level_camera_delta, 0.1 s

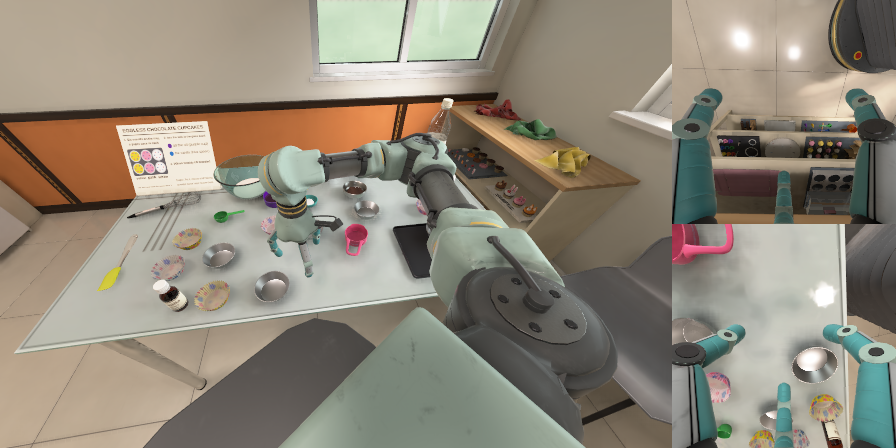R -86 457 353, 1 100 0, -60 1 -80, 98, tips 0 -57 146, 49 29 147, -49 29 147. L -505 407 -447, 0 100 0, 77 0 64, 142, tips 0 82 147, 71 -41 147, -71 -41 147. Base. Head -40 45. Camera 547, 0 70 71, 100 0 0

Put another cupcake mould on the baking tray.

R445499465500500501501t500499500i500500500m500500500 L500500500500500500500 B500500500 E500500
